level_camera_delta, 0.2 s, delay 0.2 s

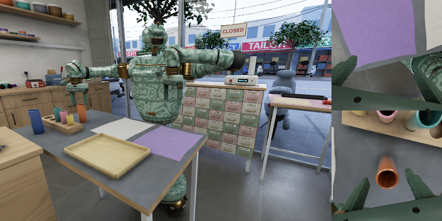R -532 219 930, -2 100 1, -99 -2 10, 69. L 31 162 745, -1 100 0, -50 -1 86, 110. Base. Camera 346, 0 28 96, 100 1 0

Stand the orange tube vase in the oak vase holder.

R500533502500500500500 B500500500
